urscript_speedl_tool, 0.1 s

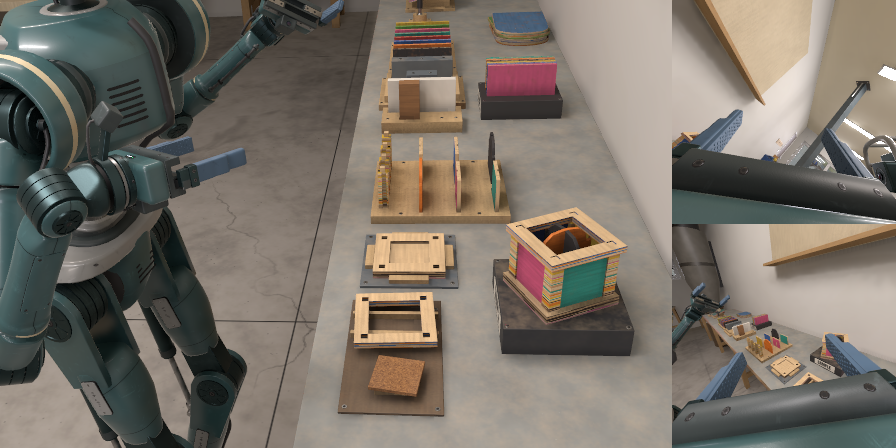R -189 401 873, 73 7 68, 69 -15 -71, 110. L -69 343 1426, 49 -49 -72, -83 -53 -19, 110. Base. Camera 758, -3 51 86, 100 6 0

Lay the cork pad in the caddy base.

speedl(in_tool([0.000, 0.000, 0.000, 0.00, 0.00, 0.00]), a=5) # right
rq_move(0) # right
speedl(in_tool([0.165, -0.060, 0.060, 0.05, 0.79, -1.55]), a=5) # left
rq_move(0) # left
set_base([0.000, 0.000, 0.00])
